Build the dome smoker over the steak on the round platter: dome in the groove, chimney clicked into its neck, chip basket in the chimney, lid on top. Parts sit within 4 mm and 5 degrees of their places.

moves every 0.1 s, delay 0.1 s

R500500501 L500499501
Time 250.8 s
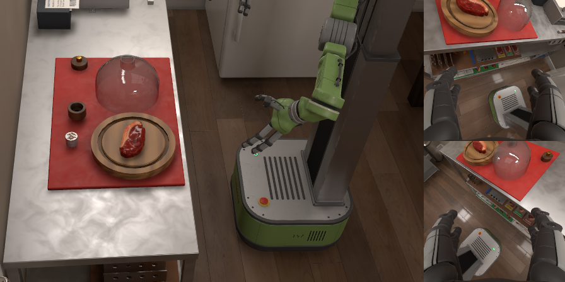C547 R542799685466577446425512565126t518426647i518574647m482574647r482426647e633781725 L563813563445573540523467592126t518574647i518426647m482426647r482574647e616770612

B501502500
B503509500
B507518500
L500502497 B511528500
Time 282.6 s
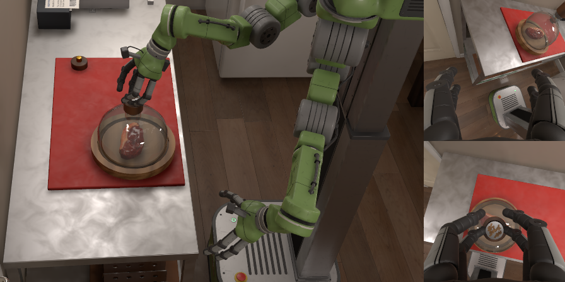C547 R474798567455588484466500594035t518474647i518525647m482523647r482476646e561771618 L537813475445573540523467592126t518574647i518426647m482426647r482574647e591770525

Rm500508499r500492499
Rm500508500r500492500
Rm500506501r500494501
R501498501t500498500i500502500m500505501r500495501
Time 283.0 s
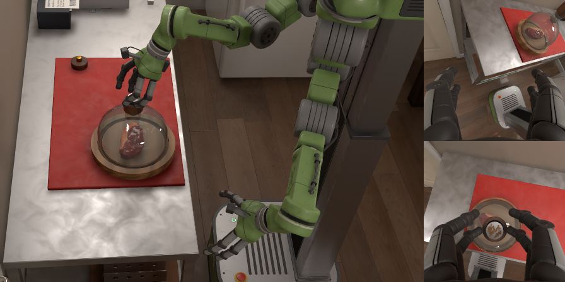C547 R474798567455588484466500594052t518466647i518534647m482532646r482468646e561771618 L537813475445573540523467592126t518574647i518426647m482426647r482574647e591770525

R501491501499501500500t500493500i500507500m500509501r500491501
R499484503499502500500t500492500i500508500m500509500r500492500
R493481514500506500500r500494500
R485484527500509501500
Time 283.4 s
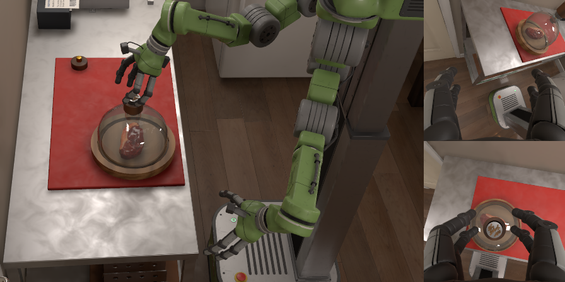C547 R473793569455588486470500595066t518459647i518541647m482541647r482459647e560768617 L537813475445573540523467592126t518574647i518426647m482426647r482574647e591770525

R478493539500509501500
R474503546500508500500
R472509548500507500500
R472512548500506501500
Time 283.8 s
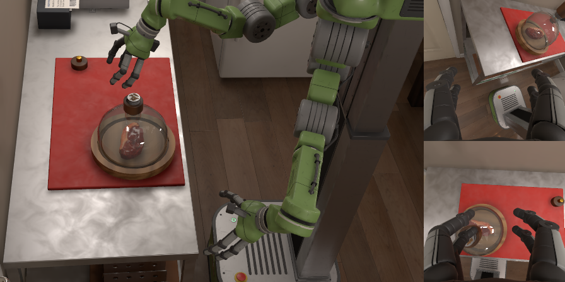C547 R463793587453588491482500598068t518458647i518542647m482542647r482458647e557768622 L537813475445573540523467592126t518574647i518426647m482426647r482574647e591770525

R473513548500505501500
R473514547500504501500
R473516547500504501500
R473516547501504501500
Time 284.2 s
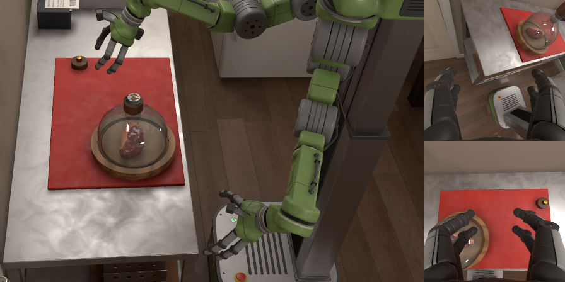C547 R451799607452588494488501599068t518458647i518542647m482542647r482458647e552769628 L537813475445573540523467592126t518574647i518426647m482426647r482574647e591770525

R473517547501505501500e484506512 Le500499500
R473517546500505502500
R473518545500505502500
R473519545500504501500
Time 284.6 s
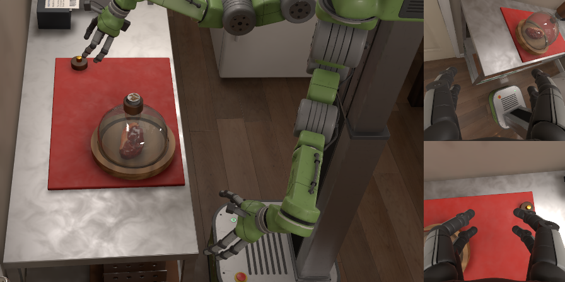C547 R440807628451587497495500600068t518458647i518542647m482542647r482458647e545771633 L537813475445573540523467592126t518574647i518426647m482426647r482574647e591769525

R474522545500505501500
R475525543500506501500
R476529540501506501500
R478532537501506502500
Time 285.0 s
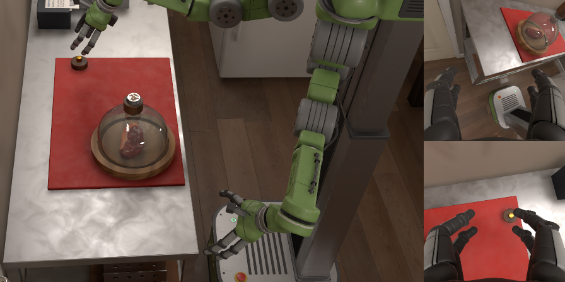C547 R429818646451587501503501600068t518458647i518542647m482542647r482458647e536770639 L537813475445573540523467592126t518574647i518426647m482426647r482574647e591769525

R483537530500507502500
R488538522500507501500
R493530512501506501500
R498519504501504501500
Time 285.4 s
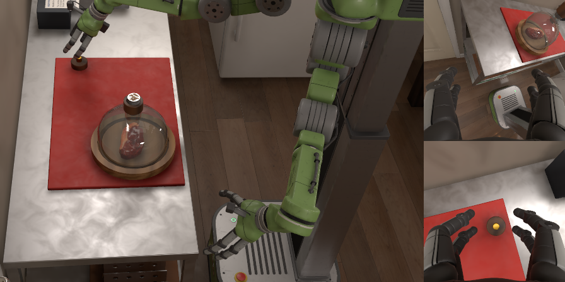C547 R423833657451587505512501599068t518458647i518542647m482542647r482458647e530770643 L537813475445573540523467592126t518574647i518426647m482426647r482574647e591769525

R501509499
hold
R501500499500500501500
hold
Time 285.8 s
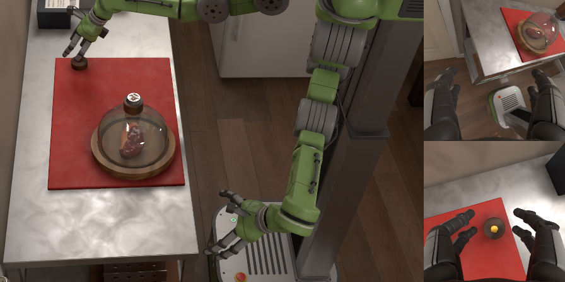C547 R423835657450586507513500599068t518458647i518542647m482542647r482458647e530770643 L537813475445573540523467592126t518574647i518426647m482426647r482574647e591769525

hold
hold
hold
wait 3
R501504500e497493500
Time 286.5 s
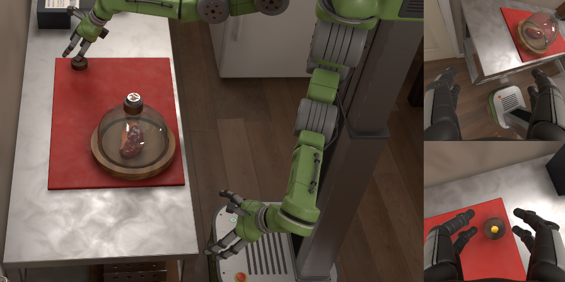C547 R423836657450586507513500599068t518458647i518542647m482542647r482458647e531770643 L537813475445573540523467592126t518574647i518426647m482426647r482574647e591769525

R501510499e496494500
R501516499e496499500 Le500499500
R502520500
R501514501
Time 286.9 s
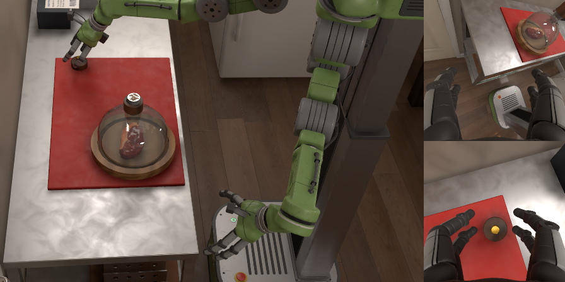C547 R423842656450586506513500599068t518458647i518542647m482542647r482458647e529769643 L537813475445573540523467592126t518574647i518426647m482426647r482574647e591769525

R501510501t500503500i500497500m500497500r500503500
R501506500t500505500i500492500m500492500r500505500
R501503500t500505500i500495500m500495500r500505500
Rt500505500i500495500m500495500r500505500
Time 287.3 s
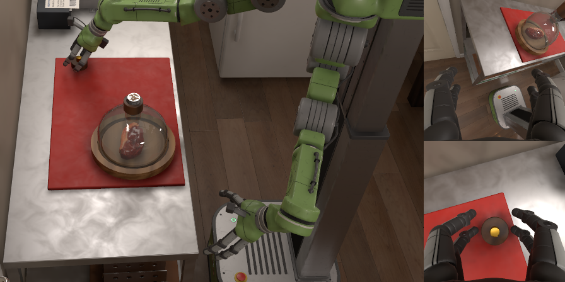C547 R423846656450586506513500599058t518462647i518537647m482537647r482462647e528770643 L537813475445573540523467592126t518574647i518426647m482426647r482574647e591769525

Rt500505500i500495500m500495500r500505500
Rt500501500i500497500m500498500r500502500
Rt500505499i500491499m500491499r500508499
Rt500502500i500498500m500498500r500502500
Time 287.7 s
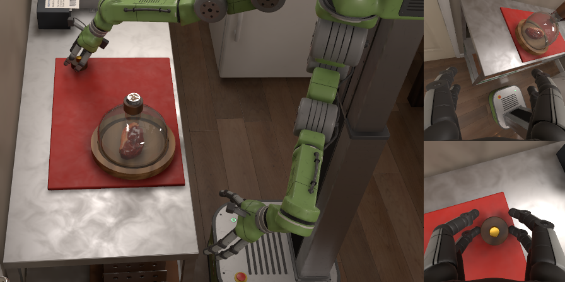C547 R423846657450586506513500599049t518467646i518532647m482533647r482466647e528770643 L537813475445573540523467592126t518574647i518426647m482426647r482574647e591769525

Rt500506499i500493498m500492498r500508498
R501497500t500499500i500503500m500499500r500502500
R502491500500499500500t500499500
R503482497500497500500r500502500
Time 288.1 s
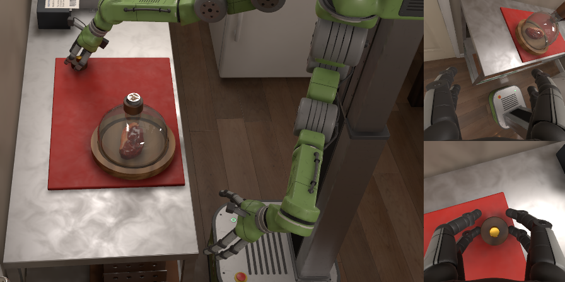C547 R423844656450586506513500599046t518469646i518530646m482534647r482466647e529770643 L537813475445573540523467592126t518574647i518426647m482426647r482574647e591769525

R509472488500494500500m500498500
R515464477500492500500
R521463469500492500500m500497499r500503499
R524465463500492500500m500496499
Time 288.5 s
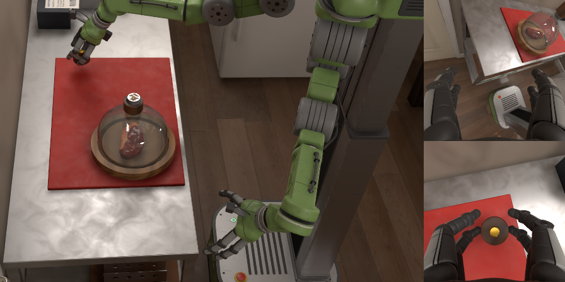C547 R428831648449586501503500600047t518469646i518532646m482534647r482467647e537771640 L537813475445573540523467592126t518574647i518426647m482426647r482574647e591769525

R525468461500493500500r500504499
R525470459500494499500r500504500
R526472459500495499500
R526473458499496499500m500496499
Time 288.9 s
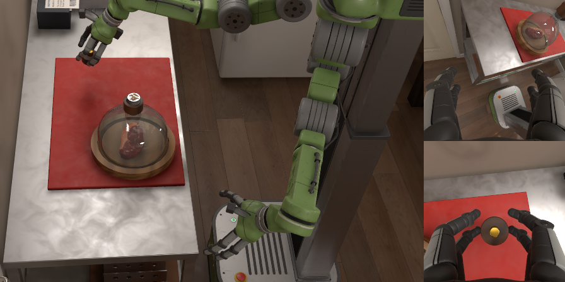C547 R438818630449586498494499600047t518469646i518532646m482533647r482467647e547772634 L537813475445573540523467592126t518574647i518426647m482426647r482574647e591769525

R526474458499496499500
R527474458500496500500m500495499r500505499
R527475458500496500500m500495500
R527475457499495499500
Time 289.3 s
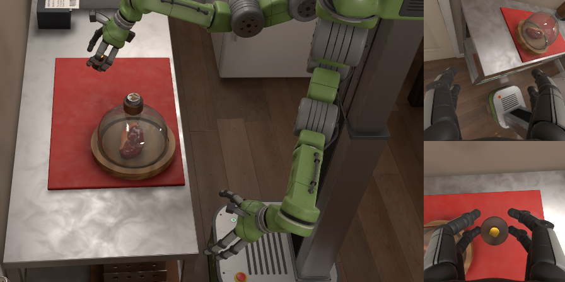C547 R449807612449586495489499599047t518469646i518532646m482533646r482467647e554771629 L537813475445573540523467592126t518574647i518426647m482426647r482574647e591769525

R527475457499495499500
R527476457500495499500
R527477457500495500500m500494499r500506499
R528478457499495500500
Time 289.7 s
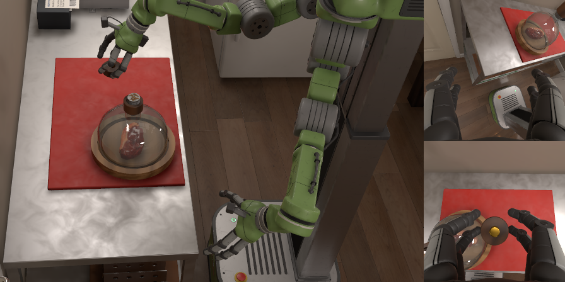C547 R459797593450586491482499598047t518469646i518532646m482533647r482467647e559768625 L537813475445573540523467592126t518574647i518426647m482426647r482574647e591769525

R528479456499495499500
R528480456500495499500
R527486458500493499500m500493499
R524493463499492500500
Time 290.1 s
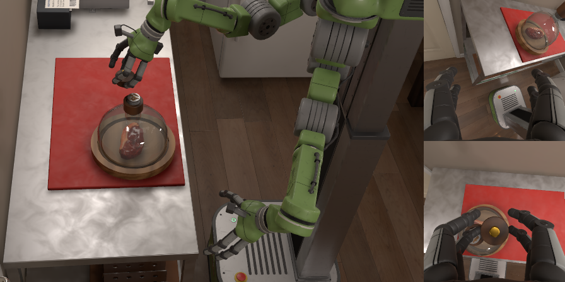C547 R470789574451586487474499597047t518469646i518532646m482533647r482467647e561765620 L537813475445573540523467592126t518574647i518426647m482426647r482574647e591769525

R516501476499493500500
R509507488499495500500
R504508497500497499500r500507499
R502505501
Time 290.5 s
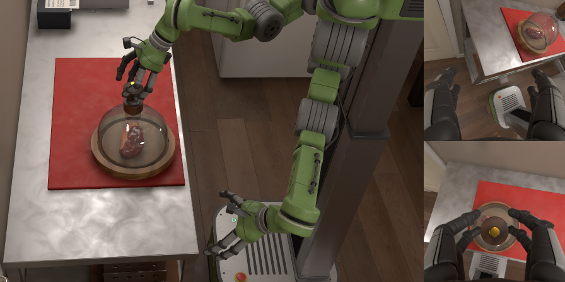C547 R474791566452586483467500594047t518469646i518532646m482533647r482467647e563765618 L537813475445573540523467592126t518574647i518426647m482426647r482574647e591769525

R501503502
R501502501m500492498
hold
hold
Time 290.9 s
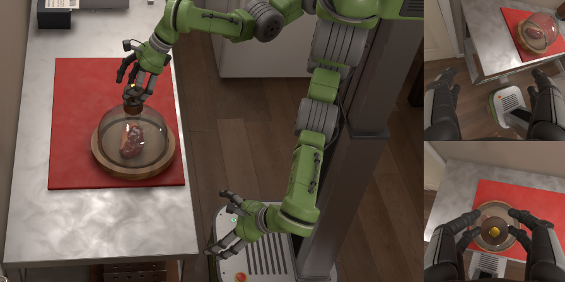C547 R474792566453587483466500594047t518469646i518532646m482532647r482467647e563766619 L537813475445573540523467592126t518574647i518426647m482426647r482574647e591769525

Rr500508499
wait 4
R501499502m500492499r500509499
hold
hold
hold
R501502502
R501504502
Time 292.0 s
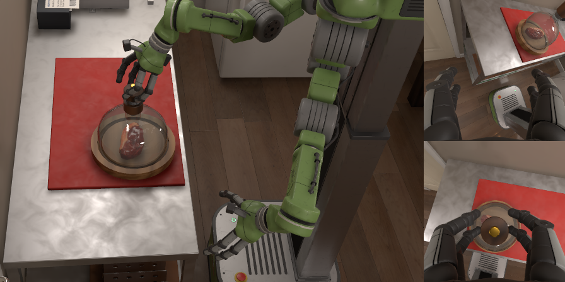C547 R474792567453587483466500594047t518469646i518532646m482533647r482468647e563766619 L537813475445573540523467592126t518574647i518426647m482426647r482574647e591769525

R501506502
R501507502r500509498
R501507502
R500506501m500491498
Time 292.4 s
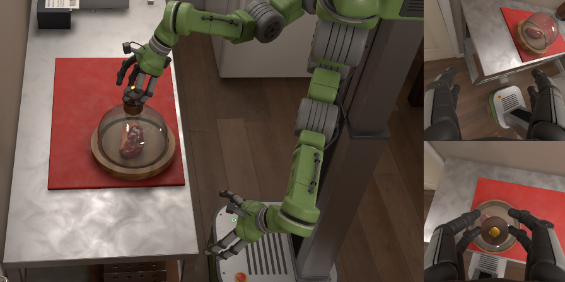C547 R474796567453587483466500594047t518469646i518532646m482533647r482468647e564767619 L537813475445573540523467592126t518574647i518426647m482426647r482574647e591769525

R501504501
R501501501m500490498
hold
hold
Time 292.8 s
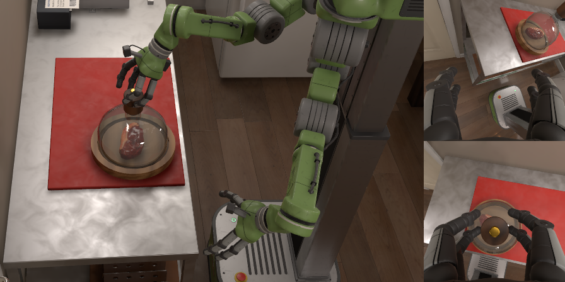C547 R474797567453587483466500594047t518469646i518532646m482533647r482468647e564768619 L537813475445573540523467592126t518574647i518426647m482426647r482574647e591769525

R502499500
hold
hold
Rm500490498
Rr500509498
Rm500489498
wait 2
R502500501t500494500i500506500m500496499r500503498
R502501501t500488500i500512500m500503499r500496499
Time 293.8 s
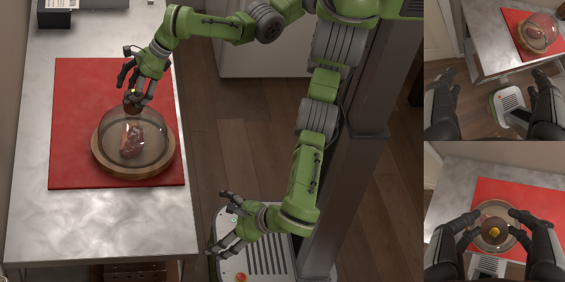C547 R474797567453587483466500594048t518468646i518532646m482533647r482467647e564768619 L537813475445573540523467592126t518574647i518426647m482426647r482574647e591769525

Rm500506500r500494500
Rm500507500r500493500
Rm500508500r500493500
Rm500506500r500494500
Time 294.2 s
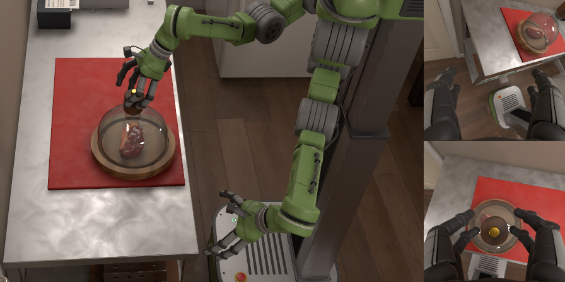C547 R475797567453587483466500594070t518457646i518543646m482539646r482461646e564768619 L537813475445573540523467592126t518574647i518426647m482426647r482574647e591769525

hold
R501494501
R501486501m500501500
R502477502
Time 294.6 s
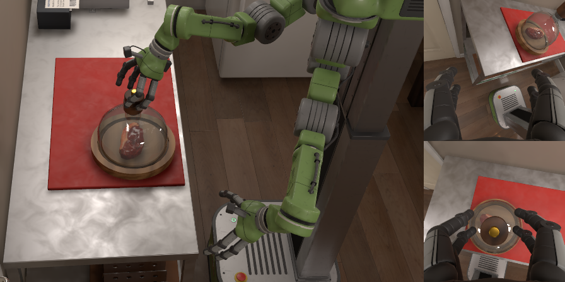C547 R475796567453587483466500594071t518457646i518544646m482543646r482456646e564767619 L537813475445573540523467592126t518574647i518426647m482426647r482574647e591769525

R506471504
R519472508e508495504
R531477513e515504509 Le500500500
R534484515
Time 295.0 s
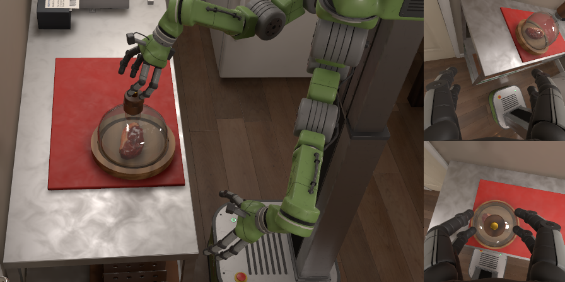C547 R480785568453586483466500594071t518457646i518544646m482543646r482456646e567765621 L537813475445573540523467592126t518574647i518426647m482426647r482574647e591769525

R531489514
R523493510
R515497506
R507499503
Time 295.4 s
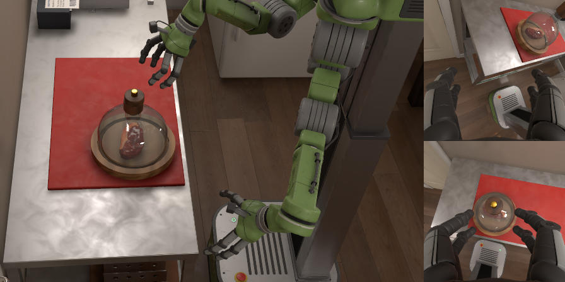C547 R491781573452586483466500594071t518457646i518544646m482543646r482456646e573765625 L538813475445573540523467592126t518574647i518426647m482426647r482574647e591769524

hold
hold
hold
hold
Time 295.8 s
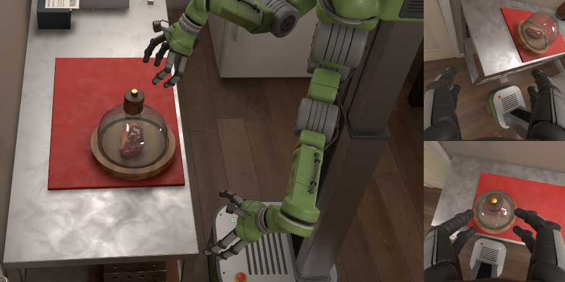C547 R492781573453587483466500594071t518457646i518544646m482543646r482456646e574765625 L537813475445573540523467592126t518574647i518426647m482426647r482574647e591769525

hold
hold
hold
hold
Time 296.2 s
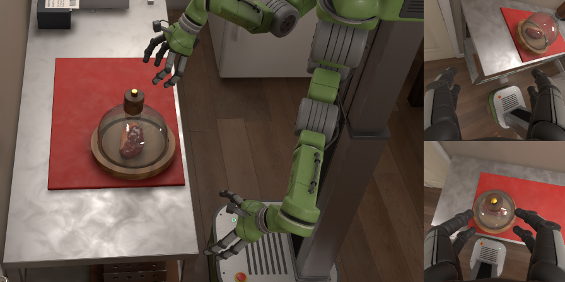C547 R492781573453587483466500594071t518457646i518544646m482543646r482456646e574765625 L537813475445573540523467592126t518574647i518426647m482426647r482574647e591769525

hold
hold
hold
